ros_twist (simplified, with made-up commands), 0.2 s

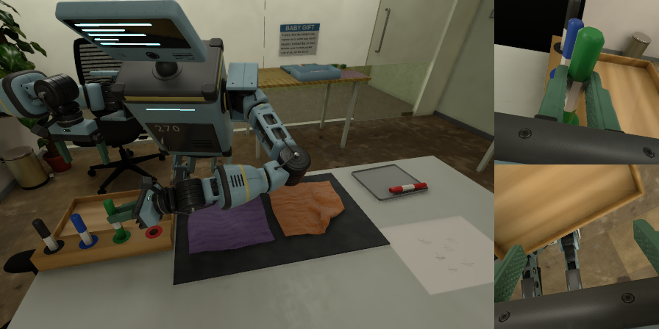R 381 -205 960, 0 -1 -100, -1 -100 1, 110. L 532 -58 886, 17 -96 -24, -98 -18 0, 19. Base. Camera 976 331 1351, -83 -7 -55, -8 100 -2

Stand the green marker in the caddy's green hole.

right_twist: {linear: {x: 0.000, y: 0.000, z: 0.000}, angular: {x: 0.00, y: 0.00, z: 0.00}}
right_gripper: {position: 0.110}
left_twist: {linear: {x: 0.001, y: 0.004, z: -0.072}, angular: {x: 0.00, y: 0.00, z: 0.00}}
left_gripper: {position: 0.015}
cmd_vel: {linear: {x: 0.000, y: 0.000}, angular: {z: 0.00}}
